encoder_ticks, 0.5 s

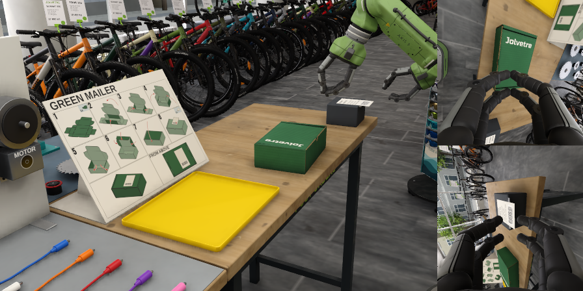R joints -9 -37 2 142 157 58 -7, 424 -166 966, 85 4 -53, -53 -2 -85, 24, tips 19 -20 147, 18 20 146, -18 20 146, -18 -20 147. L joints 4 -30 78 83 126 133 -40, 505 246 1050, 43 11 -90, 87 23 44, 0, tips 18 6 146, 18 -7 146, -18 -5 146, -18 7 146. Torso joints 750. Base. Camera 86 1457 1341, 51 -79 -34, -85 -53 -4
1941,1624,2074,3667,3832,2713,1969,24,19,-20,147,18,20,146,-18,20,146,-18,-20,147,2088,1702,2938,2991,3484,3557,1597,0,18,6,146,18,-7,146,-18,-5,146,-18,7,146,750,0,0,2048

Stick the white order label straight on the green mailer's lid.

1956,1727,2060,3532,3867,2655,1967,24,19,-20,147,18,20,146,-18,20,147,-18,-20,146,2088,1702,2938,2991,3484,3557,1597,0,18,4,145,18,-2,145,-18,-1,144,-18,3,144,750,0,0,2048
